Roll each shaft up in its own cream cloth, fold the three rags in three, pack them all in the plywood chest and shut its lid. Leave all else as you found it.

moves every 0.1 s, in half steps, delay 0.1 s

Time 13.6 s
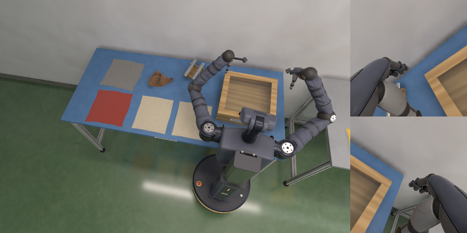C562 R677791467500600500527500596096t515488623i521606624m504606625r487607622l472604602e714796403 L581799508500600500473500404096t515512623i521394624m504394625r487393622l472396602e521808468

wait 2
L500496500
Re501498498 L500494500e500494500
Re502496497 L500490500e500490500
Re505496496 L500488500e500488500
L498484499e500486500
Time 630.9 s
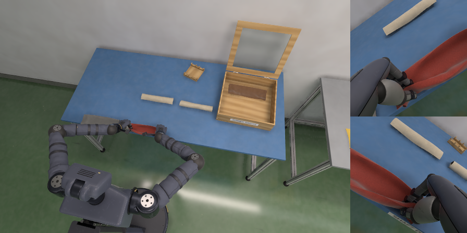C562 R455869410483599503511499599001t515537626i521552626m504554625r488549621l472549610e517793335 L403869419516599496470501405000t515464626i521449626m504450626r487452622l473451610e317787379

Lt502478493i499510496m501503497
Lt502475491i498512495m501505497
Rm501494498
Rt501523492
hold
Rt501523491
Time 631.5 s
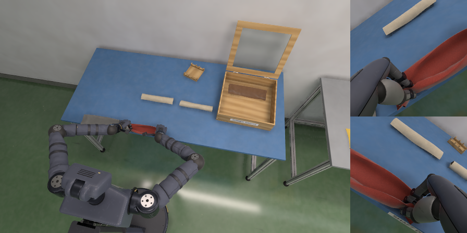C562 R455869410483599503511499599000t516537626i522551626m504553625r488547621l472549610e517793335 L403869419516599496470501405000t514462626i520450625m505449625r487453622l473451610e317787379

Ri498488495
hold
R501504498500500500500 L499502502502500501500
R501494498507500498500 L501492506507500501500
R502482501515500497500 L501482508512500497500
R502472504520500498500 L501474508519500495500
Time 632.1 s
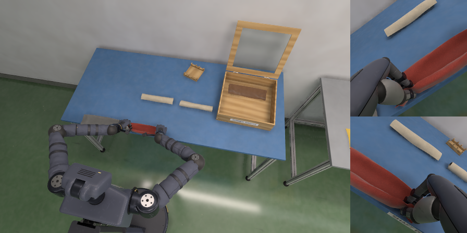C562 R455867411485598508511493599000t515537626i521550626m504552625r488547621l472549610e518794333 L403867420517599501470506405000t514462626i520450625m505449625r487453622l473451610e316787378

R502472504521500496500 L502470507522500494500
R501472506522500494500 L502472507522500494500e489506494
R501474508522500494500 L501474508522498494500e489506494
R503476510522500494500 L503476510523500493500e488510493
R501478508521500496500 L503478510522500494500
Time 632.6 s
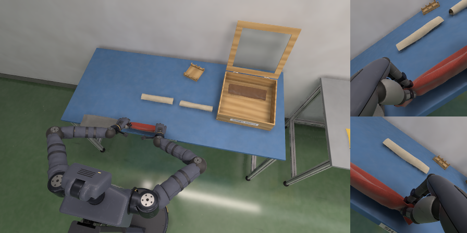C562 R456860413489595528510473596000t515537626i521550626m504553626r488547621l472549610e521796330 L403860423522595521471527408000t514462626i520450625m505449625r487453622l473451610e312790376

R501486506514500498500 L501486506514500498500
R500496503506500499500 L500494503
hold
R500500500
hold
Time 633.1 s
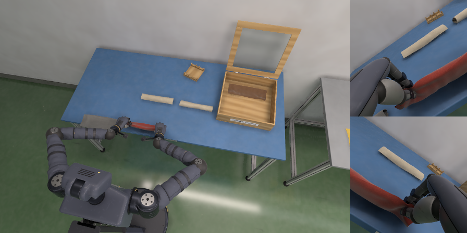C562 R456858414490593534510467594000t515537626i521550626m504553626r488547621l472549610e521797329 L404858424522594527471533410000t514462626i520450625m505449625r487453622l473451610e312790376

hold
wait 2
R501490506508500499500e502494501 L502490507507500498500
R504478511515500497500e501500498 L503478512515500497500
R504472511518500494500e502506494 L502474514518500496500
R504472511518500496500e502506494 L502474514516500495500
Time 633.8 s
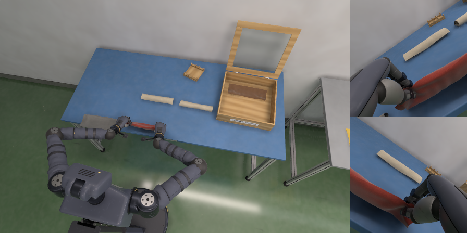C562 R456855416491591541509460591000t515537626i521550626m504553626r488547621l472549610e521797328 L404855427524591534472540413000t514462626i520450625m505449625r487453622l473451610e311791375

R503472512517500498500 L503472512516500495500
R503474510515500497500 L501470511515500497500
R501472508514500495500 L503470510515500497500
R501470506512500497500 L502470507514500495500
R501470506511500499500 L501470506511500496500
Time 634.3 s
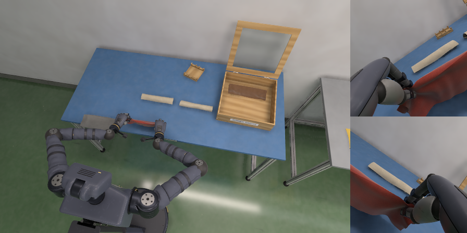C562 R457847419494584554507447584000t515537626i521550625m504553626r488547621l472549610e522798327 L405847430527584547473553420000t514462626i520450625m505449625r487453622l473451610e310792374

R501472506508500499500 L501472506508500499500
R500482503506500499500 L500482503506500499500
hold
hold
R500500500
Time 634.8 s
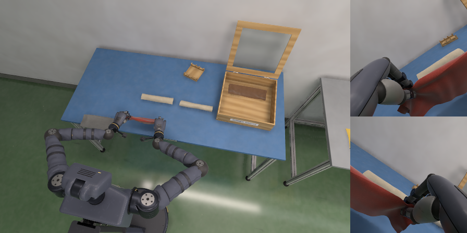C562 R457842420495581558507442581000t515537626i521550625m504553626r488547621l472549610e522798327 L405842431528581551474558422000t514462626i520450625m505449625r487453622l473451610e309792374

hold
hold
hold
L500498500
hold
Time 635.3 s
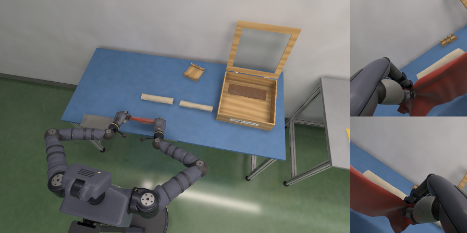C562 R457842421495581558507442581000t515537626i521550625m504553626r488547621l472549610e522798327 L405842431528581551474558422000t514462626i520450625m505449625r487453622l473451610e309792374

hold
L500500500
R500492500 L500492500e500488503
R500466500e505476504 L500468500e498474503
R501444498e508462503 L500444500e494468501
R501434498 L498434499e493466499
R498434499 L500434497e493464499
